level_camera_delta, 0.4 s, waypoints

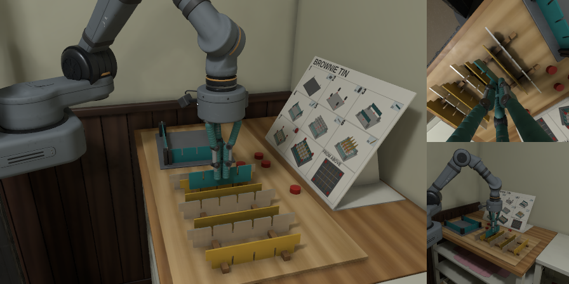R 17 394 710, 0 100 0, -26 0 96, 7. Base. Camera 470, 0 41 91, 100 0 0

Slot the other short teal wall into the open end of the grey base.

R486461549501501501493 B500500500
